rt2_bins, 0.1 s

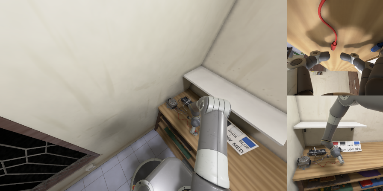R 571 122 24, -9 -59 -80, 99 -15 0, 26, tips 0 -26 158, 30 125 157, 0 24 160, -30 125 157. Base. Camera -14 216 953, 38 49 -78, 79 -61 0

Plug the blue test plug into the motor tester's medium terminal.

0 122 130 128 128 128 128 212 128 128 128 128 128 128 128 128 128 128 128 128 128 128 128
